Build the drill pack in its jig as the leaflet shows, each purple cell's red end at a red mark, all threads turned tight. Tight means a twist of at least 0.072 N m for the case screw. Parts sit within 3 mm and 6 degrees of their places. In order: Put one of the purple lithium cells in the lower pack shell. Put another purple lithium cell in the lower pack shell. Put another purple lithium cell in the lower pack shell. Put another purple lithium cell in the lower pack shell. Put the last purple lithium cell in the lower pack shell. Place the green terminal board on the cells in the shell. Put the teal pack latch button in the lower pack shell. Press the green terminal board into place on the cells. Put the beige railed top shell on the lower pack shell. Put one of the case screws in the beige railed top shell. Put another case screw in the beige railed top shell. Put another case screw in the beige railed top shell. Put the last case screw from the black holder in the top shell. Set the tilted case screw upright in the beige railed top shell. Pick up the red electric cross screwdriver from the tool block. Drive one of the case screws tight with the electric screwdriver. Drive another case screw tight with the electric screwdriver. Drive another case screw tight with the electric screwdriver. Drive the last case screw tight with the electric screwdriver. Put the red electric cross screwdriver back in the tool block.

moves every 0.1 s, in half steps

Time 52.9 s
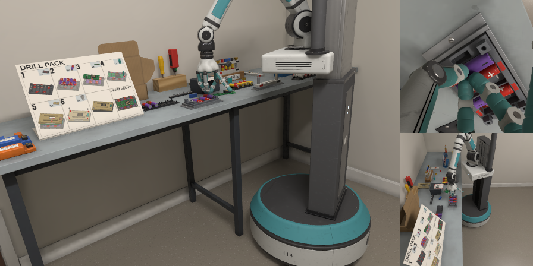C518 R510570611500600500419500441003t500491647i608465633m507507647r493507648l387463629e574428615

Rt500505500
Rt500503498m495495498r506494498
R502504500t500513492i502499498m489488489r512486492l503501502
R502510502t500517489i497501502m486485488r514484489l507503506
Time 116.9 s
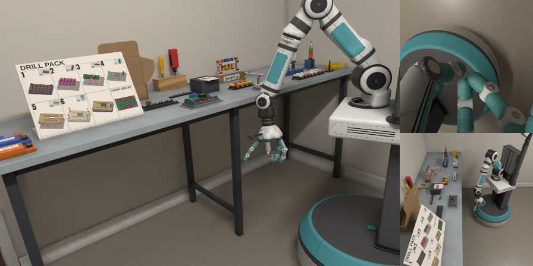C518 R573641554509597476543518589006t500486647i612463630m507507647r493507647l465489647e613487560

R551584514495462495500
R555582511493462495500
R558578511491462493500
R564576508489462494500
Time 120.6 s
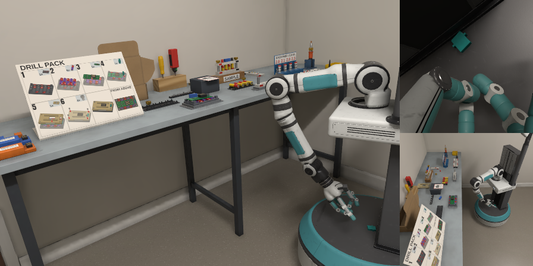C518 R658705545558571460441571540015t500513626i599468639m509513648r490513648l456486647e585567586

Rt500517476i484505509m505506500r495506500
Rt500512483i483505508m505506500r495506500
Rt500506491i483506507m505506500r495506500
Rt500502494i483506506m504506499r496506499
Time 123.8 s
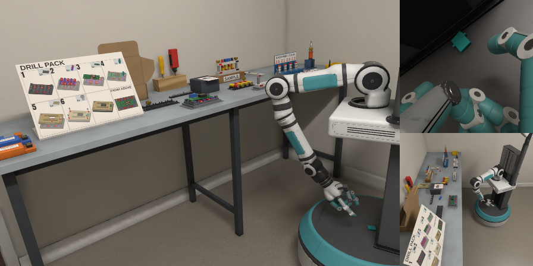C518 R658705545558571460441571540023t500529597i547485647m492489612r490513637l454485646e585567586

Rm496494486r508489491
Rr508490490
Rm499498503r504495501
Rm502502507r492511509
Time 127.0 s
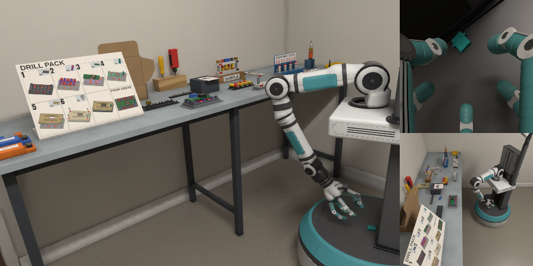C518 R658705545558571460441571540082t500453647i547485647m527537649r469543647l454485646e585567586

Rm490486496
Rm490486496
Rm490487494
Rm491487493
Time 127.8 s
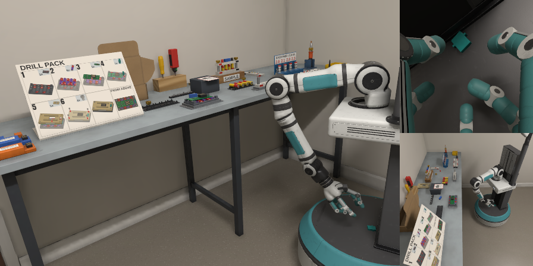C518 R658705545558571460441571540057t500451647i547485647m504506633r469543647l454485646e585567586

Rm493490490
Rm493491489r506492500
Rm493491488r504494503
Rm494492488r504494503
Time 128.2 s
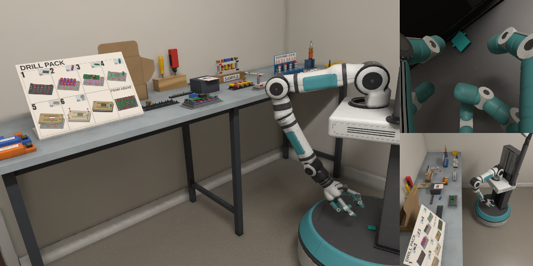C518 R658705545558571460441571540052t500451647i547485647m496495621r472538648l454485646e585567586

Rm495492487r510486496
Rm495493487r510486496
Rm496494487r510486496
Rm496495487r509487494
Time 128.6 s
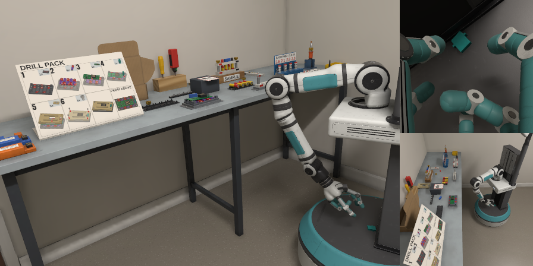C518 R658705545558571460441571540047t500451647i547485647m491487606r482524645l454485646e585567586

Rm497495486r509487493
Rm497496489r509488492
Rm498498493r509488491
Rr508489491
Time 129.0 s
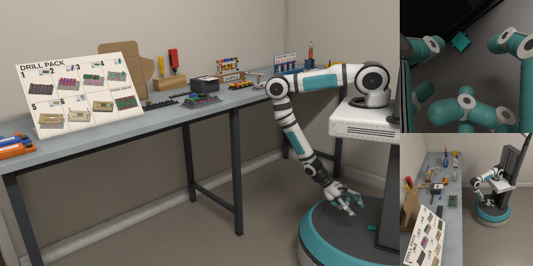C518 R658705545558571460441571540038t500451647i547485647m488483594r493509636l454485646e585567586

Rr508489490
Rr507490490
Rt500511500i510497500r507491489l490497500
Rt500509505r506491489
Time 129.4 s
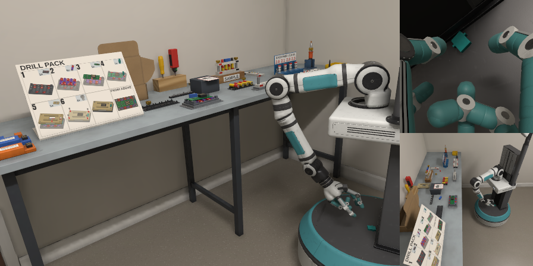C518 R658705545558571460441571540029t500456647i550484647m487483593r502498624l450484646e585567586

Rt500513503r506492488
Rt500522495r505493487
Rt500531486r505493487
Rt500530485r505493487
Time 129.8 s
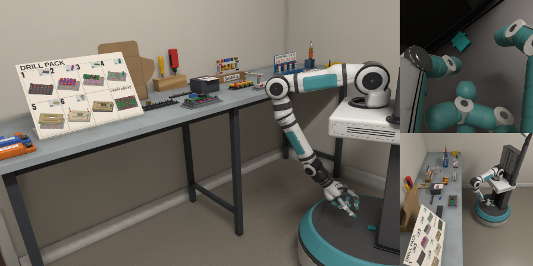C518 R658705545558571460441571540016t500484641i556482647m487482589r506492615l444482646e585567586

Rt500523487r505494487
Rt500519488r505494486
Rt500518485r504494486
Rt500518480r504494486
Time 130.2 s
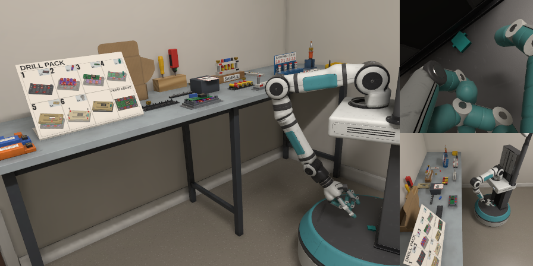C518 R658705545558571460441571540011t500504630i556482647m486482587r508490611l444482646e585567586

Rt500518479
Rt500518479r503494487
Rt500517478r503494486
R504500499t500517478
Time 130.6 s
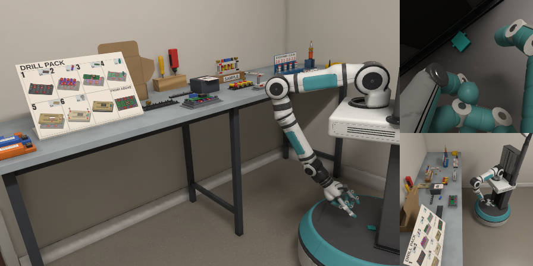C518 R658705545558571460441571540012t500507629i556482647m486482586r509491610l444482646e585567586

R513510494500496502500t500517477
R522520486503492504500r502494486
R524524484503490506500t500517476r502494487
R526524484503490506500t500517476
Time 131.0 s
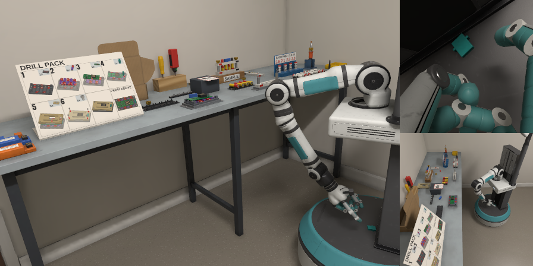C518 R662709542559573465437568537012t500508629i556482647m486482586r508492610l444482646e584572580

R526524484503492506500t500517476
R526524484503492506500
R526524484503492506500
R522522486503492506500
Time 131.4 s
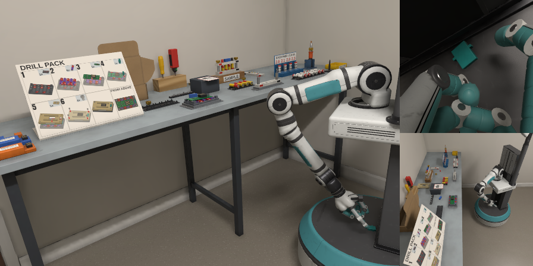C518 R668715539558576470433565534013t500508629i556482647m486482586r508492610l444482646e582579569

R513514494t500517475
R504504499500498502500
hold
R500498500500500500500
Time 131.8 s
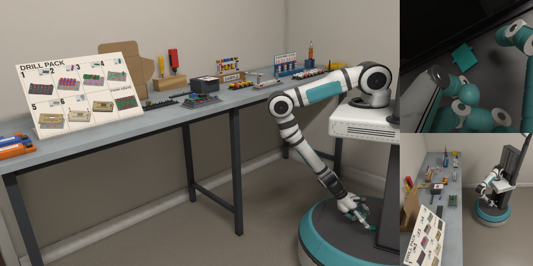C518 R669716538558577472431564534013t500509629i556482647m486482586r509492609l444482646e582581565

Rt500517475
Rr502493488
R502502500t500513483r501495491
R507508495500498502500
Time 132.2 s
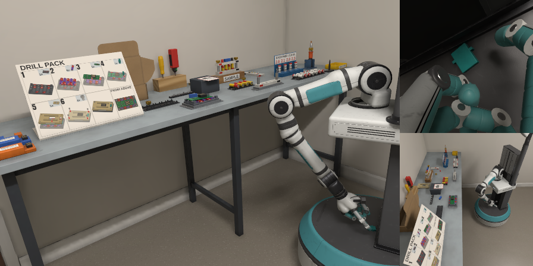C518 R669717538558577472431564534013t500509629i556482647m486482586r508492610l444482646e582581564

R513512490503496504500t500513482
R513514490503496504500
R513516492501496504500t500513480
R509514494501498504500
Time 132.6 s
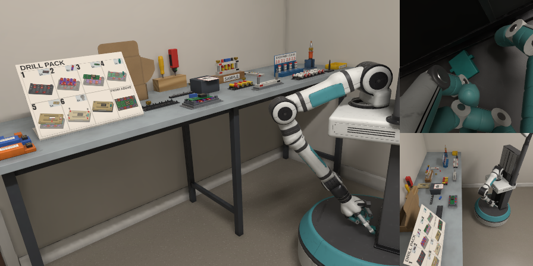C518 R672720536557578475428562532013t500508628i556482647m485482585r508492609l444482646e582585555

R504508497t500513483
R502506500
R502506500
R502504500t500513482
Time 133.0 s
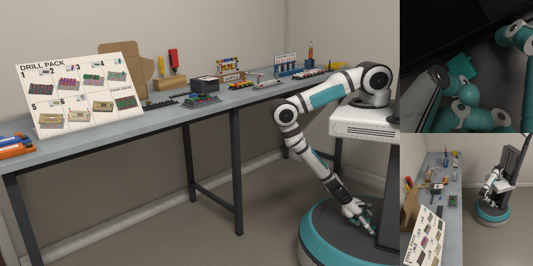C518 R672722536556579475428562532013t500508629i556482647m485482585r508492609l444482646e582587554

Rt500513481
hold
Rt500513483
Ri490503500l509503500
Ri493502501l506502502
Rt500513482i493502501l506502502
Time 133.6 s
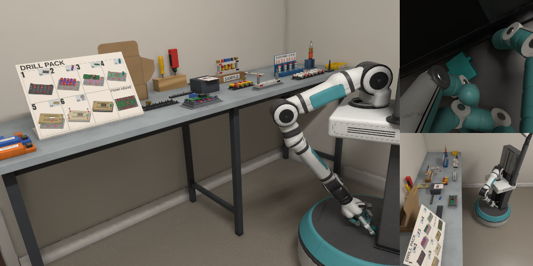C518 R672722536556579475428562532013t500509629i551483647m485482585r508492609l449484647e582587554

Rt500513481i494502501l506502502
Ri493502501l508502501
Rt500513483i493503501l508503500
Ri492503500l509503500
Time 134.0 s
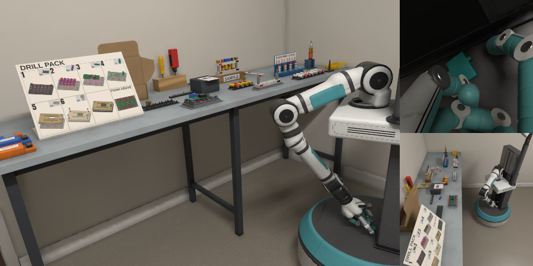C518 R672722536556579475428562532013t500509629i544486648m485482585r508492609l456486648e582587554

Ri492503500l509503499
Rt500513482i491503499l509503499
Rt500513481i491503499l509503499
Ri491503499l508503499
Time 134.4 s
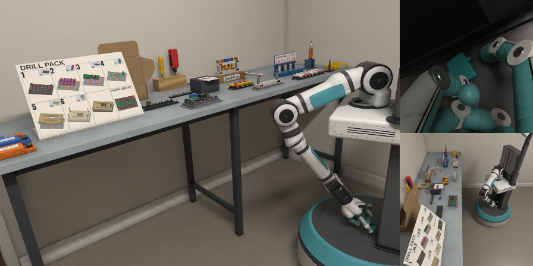C518 R672722536556579475428562532013t500509629i535489648m485482585r508492609l466489648e582587554

Rt500513483i492502499l507502499
hold
hold
R498500500500494500500t500513482
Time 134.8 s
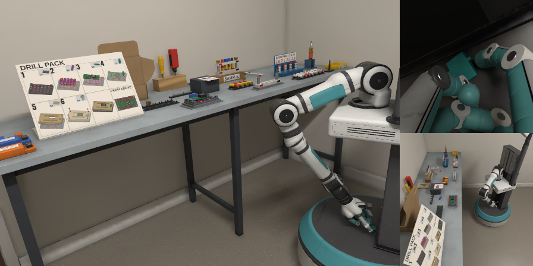C518 R672722536556579475428562532013t500509629i527491647m485482585r508492609l472491647e582587554

R496500501500490500500
R496500501500492500500t500513486
Ri500501500
Rt500513486
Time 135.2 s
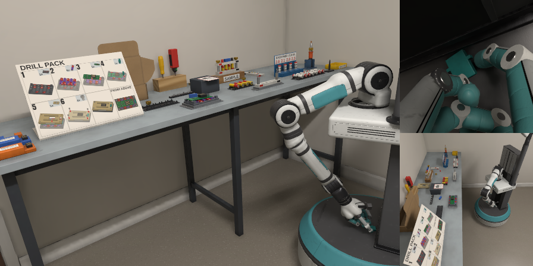C518 R672722536558579478427562528014t500510629i527490647m485482585r508492609l473491647e582586549

Rt500514486
Ri495502501l505502501
Rt500514485
Rt500514484
Ri495503500l505503500
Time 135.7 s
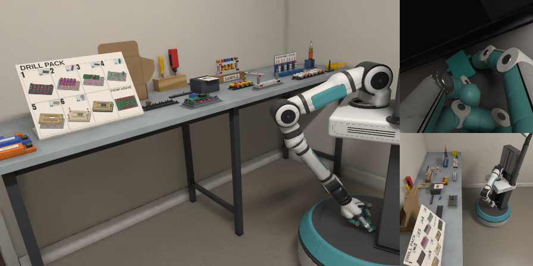C518 R672722536558579478427562528014t500511630i524491648m486482586r509493609l476491648e582586549

Rt500514483i495503500l505503500
hold
Rt500514485i495503500l505503500
Rl505503500
Ri495504500
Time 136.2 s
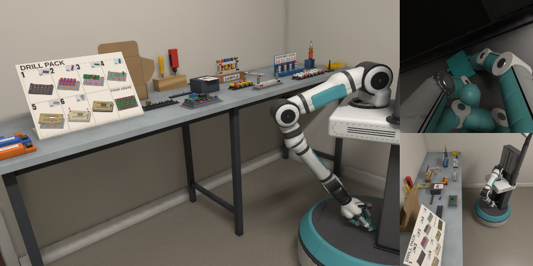C518 R672721536558578478427562528015t500512631i521491649m486482586r509493610l479491649e582586549

Rt500514484i495504499l505504500
Ri494504499l506504499
Rt500514483i493505498l507504498
R502504500t500514482i492505498l508505497
Ri492505497l509505497
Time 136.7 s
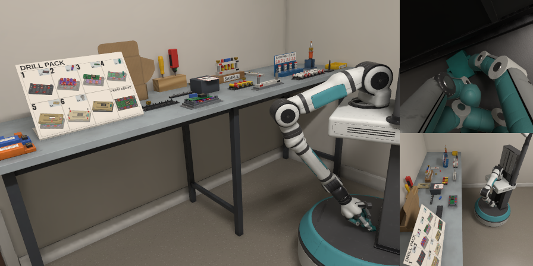C518 R672721536558578478427562528015t500512630i519492651m486482586r509493609l481492650e582586549

Rt500513485i491505496
Rl509505496
R500502500i490505496l509505496
R500498500i489506495
R500494502t500513484l511506495
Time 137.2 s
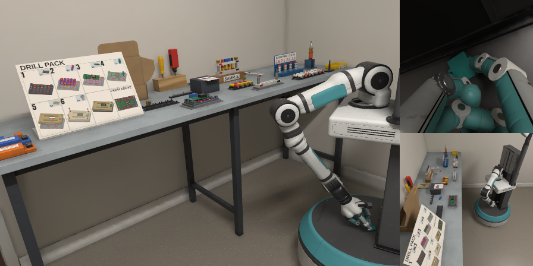C518 R672721536558579478427562528015t500512631i518495650m486482586r509493609l481495651e582585549

R498492502t500514483i490504495l511504495
R498490502t500514481
R496486503t500514482l511500495
R495484505t500513485
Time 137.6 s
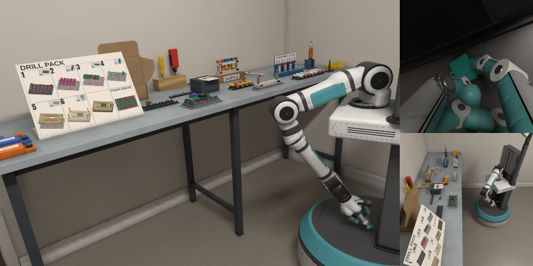C518 R671718537558579478427562528015t500512630i519497650m486482586r509493609l482497650e581583550

R495484505i490502495
R497490505
R498496502
hold
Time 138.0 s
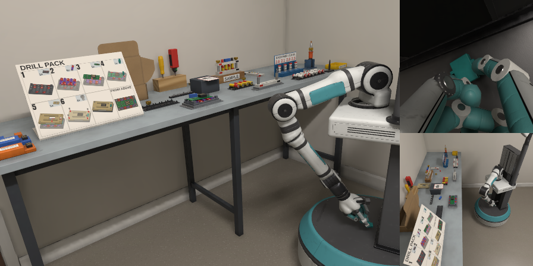C518 R670716537558579478427562528015t500512631i519498650m486482586r509493609l482497650e580581552

hold
R493492505498504498500
R482486513497506496500
R479486518497508494500
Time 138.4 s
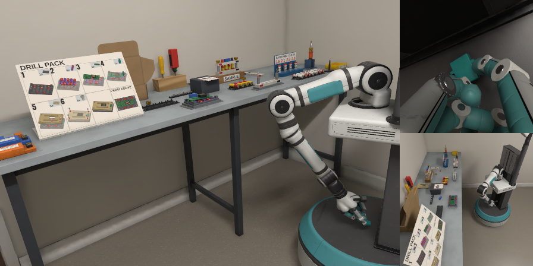C518 R667714539558577475429564530015t500513631i519498650m486482586r509493609l482497650e580579559

R478486516497508494500
R478484516497506494500
R475484518497506494500
R471482521497508494500
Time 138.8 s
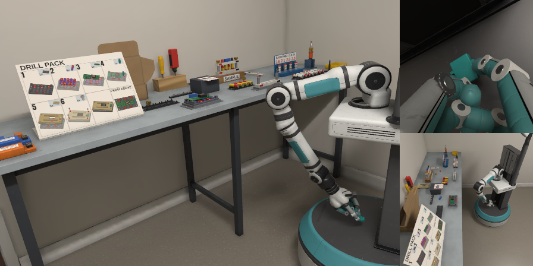C518 R662711543560574470434567532015t500513631i519498650m486482586r509493609l482497650e581574572

R471480523497510492500
R471478523497510492500
R479482518499508494500
R489492510
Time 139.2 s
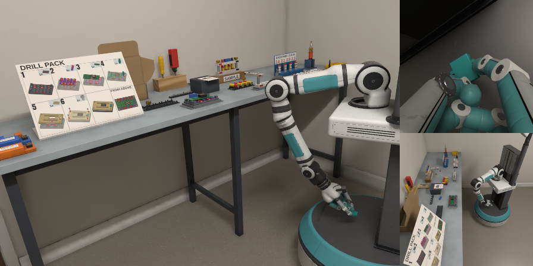C518 R656707547561571464439571536016t500513631i519498650m486482586r509493609l482497650e584568582

hold
hold
hold
R473500508495486507500
R444500517490474512500
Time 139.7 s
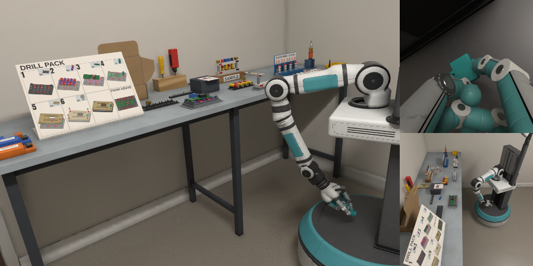C518 R654707548561571466436570532015t500512631i519498650m485482586r509493609l482497650e583567581

R432498519488470512500
R432496517488470512500
R432494517488470512500
R432492515488468512500
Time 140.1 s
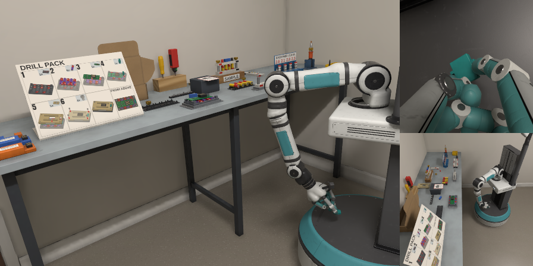C518 R638707552562574474425566509016t500513631i519498650m486482585r509493609l482497650e580560573

R431488511490468512500
R429486509489468510500
R431484509489466510500
R430482507491466509500
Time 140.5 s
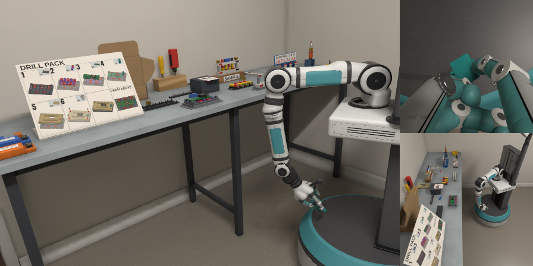C518 R622704554562577483421559484016t500513631i519498650m486482585r509493609l482497650e579554565

R428480504493468509500
R427476502493468507500
R427474502493466507500
R429472499493466507500
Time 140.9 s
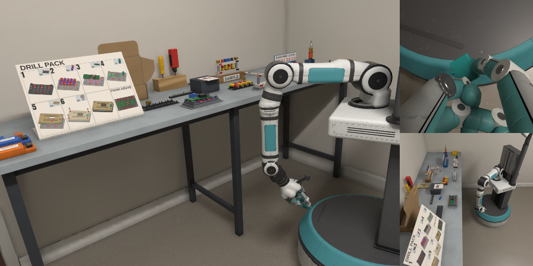C518 R606699555560580494425553461016t500513631i519498650m486482585r509493609l482497650e578548557

R428468495495466509500
R428466491495466507500
R427464489495466507500
R425460490497466507500
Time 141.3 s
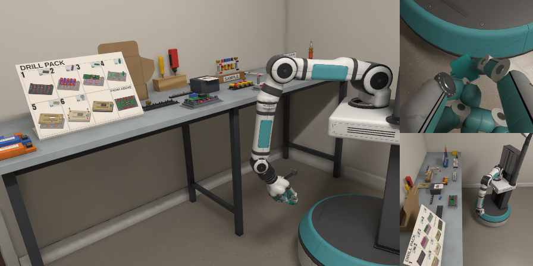C518 R589692553555583506435547440016t500513631i519498650m486482585r509493609l482497650e579541549

R427456485499464506500
R426454482499464506500
R428452479499466506500
R428448479501466506500
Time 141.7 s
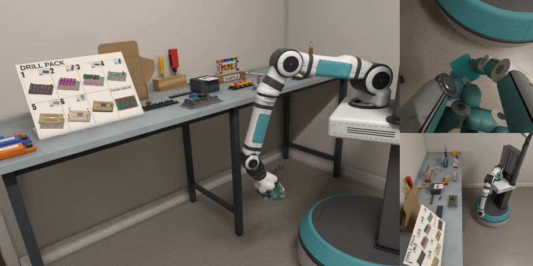C518 R572682549548586519452544424016t500513631i519498650m486482585r509493609l482497650e581534541

R427444475503466506500
R428440471503466506500
R430438469503466506500
R434436468503466506500
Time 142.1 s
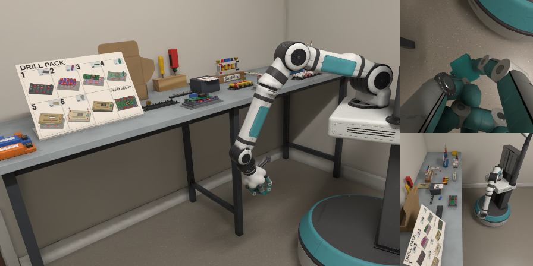C518 R555669543537587532472544415016t500513631i519498650m486482585r509493609l482497650e585528534

R438434465505468505500
R439432463505470505500
R443432463505472505500
R445428460507472507500
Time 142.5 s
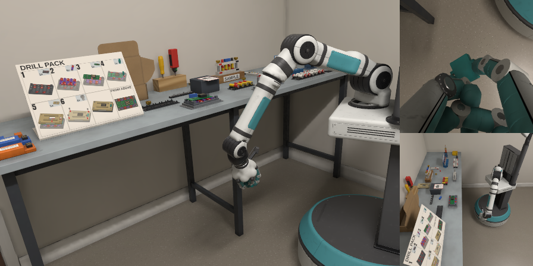C518 R541654535525587543491546412016t500513631i519498650m486482585r509493609l482497650e589522527

R449426460507472507500
R453424459507472505500
R457424458509474505500
R458424456509476507500
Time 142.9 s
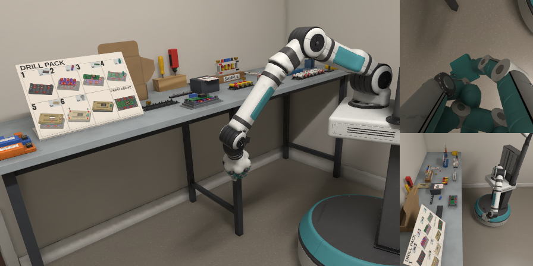C518 R530638526511585552507551414016t500513631i519498650m486482585r509493609l482497650e594516522

R462420453508478509500
R466420455507478507500
R469418456509478507500
R472418454509478507500
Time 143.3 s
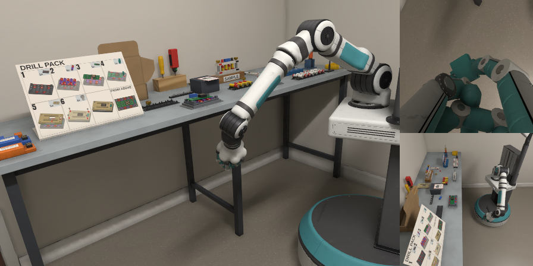C518 R522620515497582557519557420016t500513630i519498650m486482585r509493609l482497650e599511517

R474416454509480509500
R481422458509482507500
R490450475505488505500
R497484492
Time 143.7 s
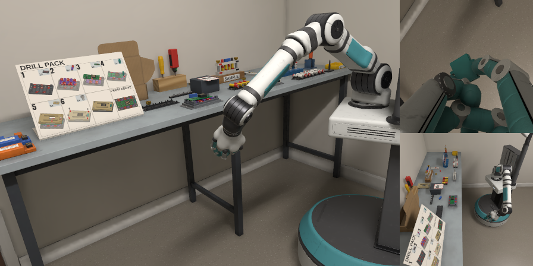C518 R517605507485578561526562426016t500513631i519498650m486482585r510493609l482497650e604507514

R500498500
hold
hold
R502492502
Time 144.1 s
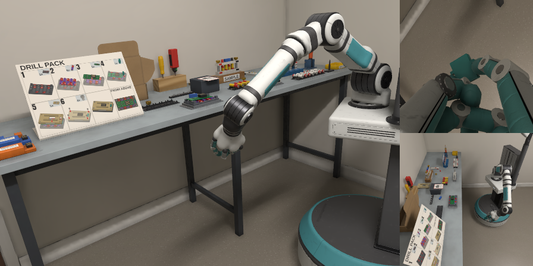C518 R517605507485578561526562426016t500513631i519498650m486482585r510492609l482497650e604507514

R502482502e498490498
R502472502e495478497
R502464500e495468497
R502456500e498464498
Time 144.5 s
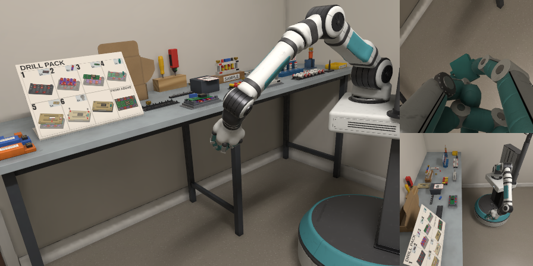C518 R517598507485578561526562426016t500513631i519498650m486482585r510492608l482497650e604502514

R502446500e500460500
R502450502e500462498
R502458502e498466498
R502464502e495468497
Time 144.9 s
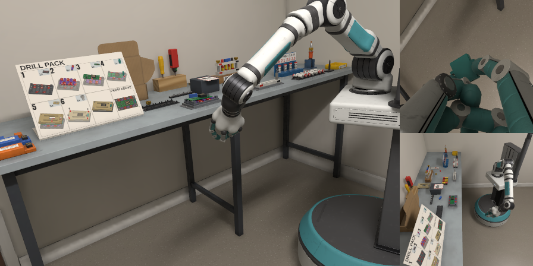C518 R517588507485578561526562426016t500513630i519498650m486482585r510492609l482497650e604492514

R502462500e495466497
R504458499e497464496
R504456501e498464498
R502458502e498466498
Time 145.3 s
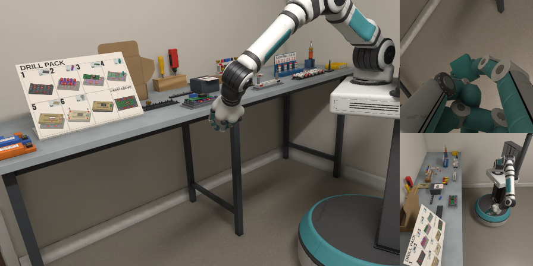C518 R517579507485578561526562426016t500513631i519498650m486482585r510492608l482497650e604483514

R502460502e495468497
R502462500e495468497
R502460500e497466496
R502458502e498466498
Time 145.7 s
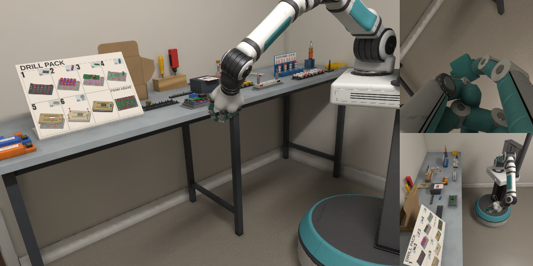C518 R517571507485578561526562426016t500513630i519498650m486482585r510492609l482497650e604475514

R502460502e498468498
R502464502e495470497
R502462500e495468497
R502458500e497466496
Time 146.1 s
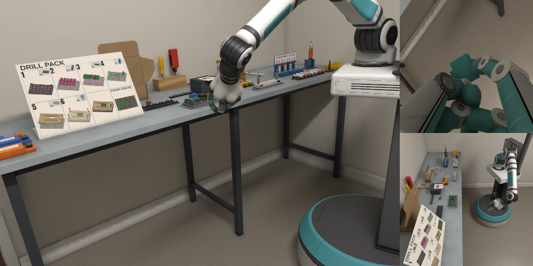C518 R516563507485578561526562426016t500513631i519498650m486482585r510492608l482497650e604467514

R504460501e498466498
R504462501e498468498
R502462502e495470497
R502466500e495470497
